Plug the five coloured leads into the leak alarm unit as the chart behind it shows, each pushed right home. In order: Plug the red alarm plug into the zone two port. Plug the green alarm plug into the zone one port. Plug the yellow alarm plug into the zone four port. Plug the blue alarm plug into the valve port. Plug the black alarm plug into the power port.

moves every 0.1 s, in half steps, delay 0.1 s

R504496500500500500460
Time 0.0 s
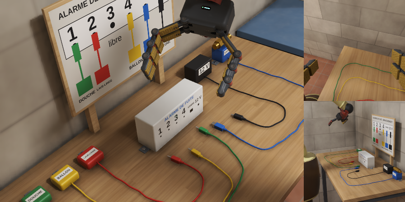C538 R501603396459553426410491543132e585509380

R504500502500504500460
R504504506500510498460
R506510512500518498500
R508514520500526496500
R510520522500532494460
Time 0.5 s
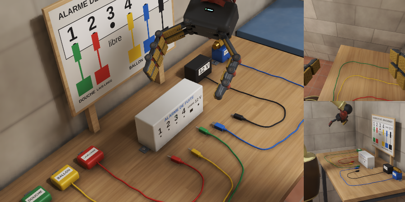C538 R502606398451553431416492553120e587508379

R510522526500536494460
R510522526500538494460
R510522526500538494460
R510524526500538492460
R510524528500538492460
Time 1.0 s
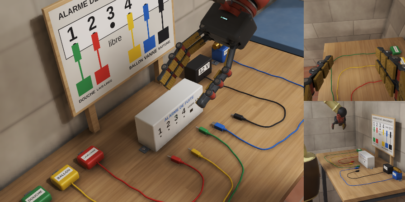C538 R504612405434556449438498578075e593508373

R508524526500538492465
R508524526500538494500
R510522526500538494500
R510522528500538492500
R510522528502538492500
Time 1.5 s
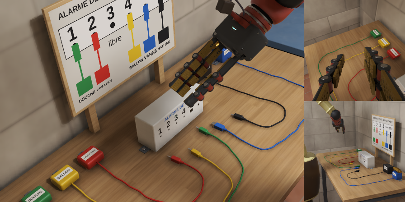C538 R505619412425559471464501593040e597508367

R510524526502536492500
R510524526500538494500
R510522528500538494500
R512522526500538492500
R512522526500538492500
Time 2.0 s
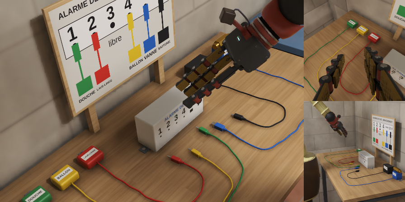C538 R507626420424565498501503600040e602508360

R512524526500538494500
R510524528500538494500
R512522528500538492500
R512522528500538492500
R512522526500538494500
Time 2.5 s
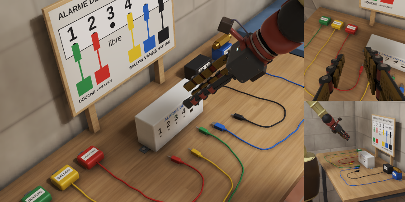C538 R509632426430569520531503595040e604510357

R512522526500538494500
R512522526502538492500
R512520526502536492500
R510516520500532494500
R508510516500524496500
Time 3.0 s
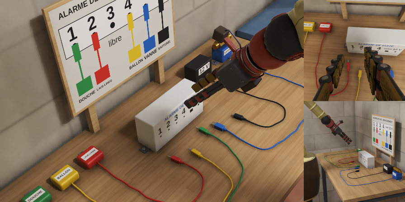C538 R512640433446573542562500578040e609519355

R506506510500514498500
R504502506500506500500
R504500502500504500500
hold
hold
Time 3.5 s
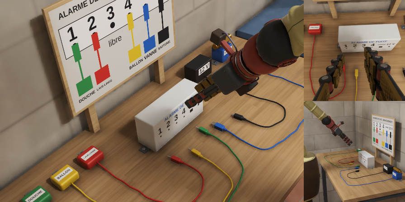C538 R512641435451574546568500573040e610523355

hold
hold
hold
R504496500
R506494500
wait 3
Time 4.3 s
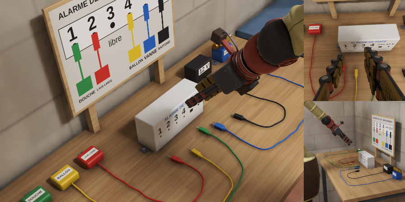C538 R512641435451574546568500573040e610523354

R502500500
R502508500e500514500
R504522500e500526500
R504536500e500538500
R504544500e500548500
R502552500e500556500
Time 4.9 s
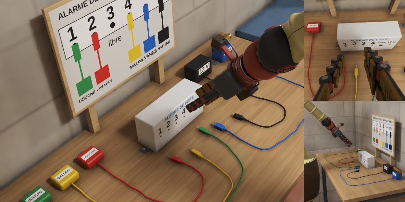C538 R512645435451574546568500573040e610528354

R502552500e500554500
R502548500e500552500
R504542500e500546500
R504538500e500542500
R502538500e500540500
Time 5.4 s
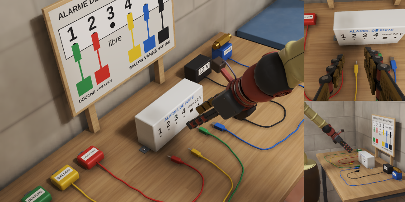C538 R512660435451574546568500573040e610543354

R502540500e498542500
R502540500e500542500
R502538500e500542500
R504536500e500540500
R504534500e500538500
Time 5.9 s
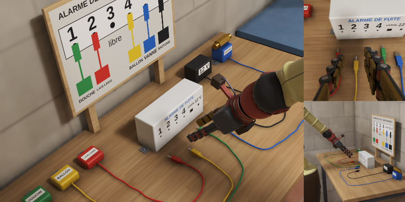C538 R512671435451574546568500573040e610554354

R502534500e500538500
R502536500e498538502
R502534500e498536502
R502528500e500532500
R502520500e502524498
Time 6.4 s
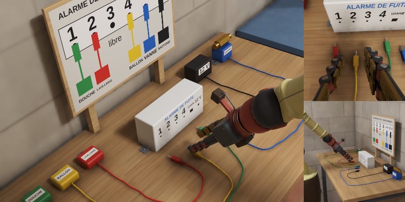C538 R512680435451574546568500573040e610562354

Re500510500
Re500502500
hold
hold
hold
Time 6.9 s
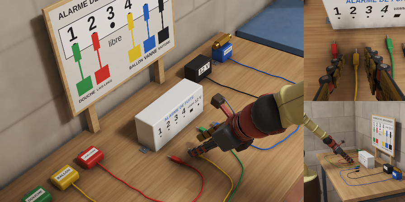C538 R512683435451574546568500573040e610565354

R502510504500502500482
R500520506500506500500
R502522506500506500500
R502514502500506502500
R508506504500506500500
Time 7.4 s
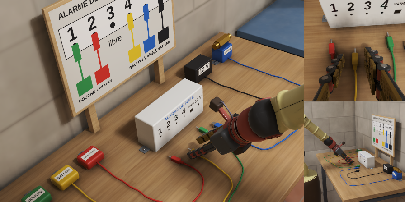C538 R512686436452574547570500571040e610570355

R512500510502508500500
R516500516500510500500
R518498518500510500500
R516498516500510500500
R512498512
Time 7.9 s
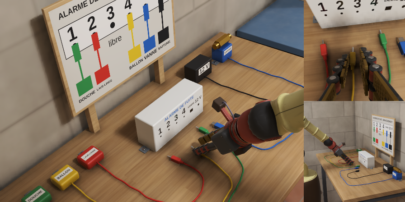C538 R515687439456574551576500565021e612574353

R508498506500504500500
hold
hold
R504484498
R504472494500498500508
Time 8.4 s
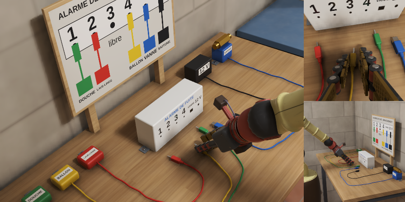C538 R516687440457574552577500563021e612574353

R486468486500486502500
R466476476500474502500
R448488468502466502500
R440500466502464502500
R448504470500472502500
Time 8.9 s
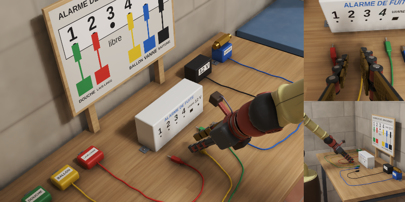C538 R508682435448573544564499577029e607565357

R462502480500484502500
R480498488500492502500
R492496494
R500498496
hold
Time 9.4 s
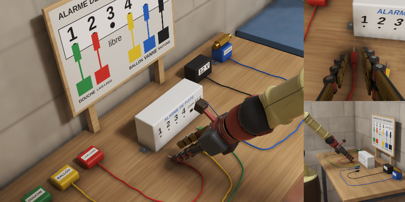C538 R501683431443572539556500583030e604564359

hold
hold
R500508502500502500500
R498518504500504500500
R498518502
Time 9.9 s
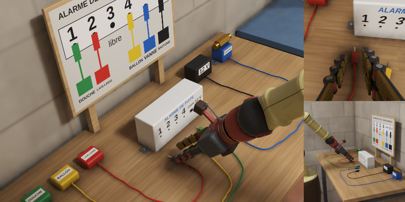C538 R500685431443573539557500582030e604567359

R500512500
R502508500
R504506500
hold
hold
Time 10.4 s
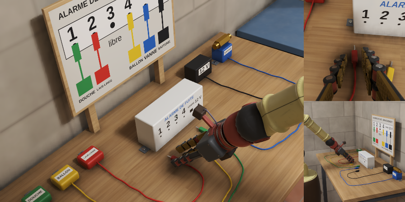C538 R500687431443572540557499582029e605570359

hold
R502504500498502500471
hold
hold
hold
hold
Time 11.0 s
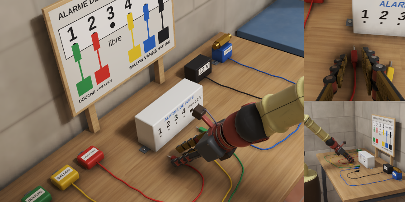C538 R500687431444572540558499582028e605570359

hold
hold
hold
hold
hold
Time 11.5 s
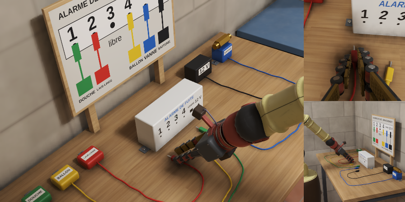C538 R500687431444572540558500582012e605570359

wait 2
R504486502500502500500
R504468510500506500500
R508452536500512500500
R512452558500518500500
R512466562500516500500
